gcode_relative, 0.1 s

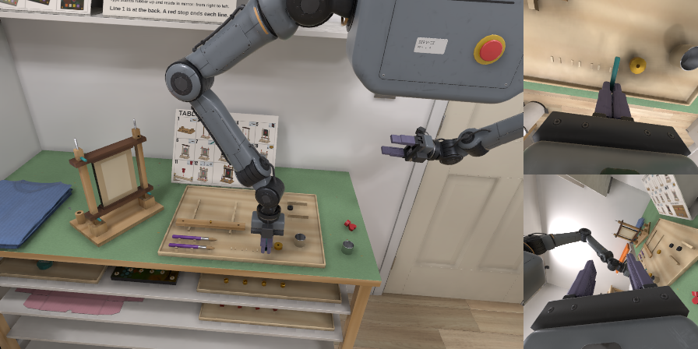R 324 -70 1106, -13 99 10, 48 15 -86, 56. L 62 296 846, 0 0 -100, 4 -100 0, 7. Base. Camera -726 264 1593, 85 6 -52, 10 -99 5

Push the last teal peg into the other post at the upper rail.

T2 G91 G1 X-0.2 Y0.1 Z6.4 A0.0 B0.0 C0.0 S0.0
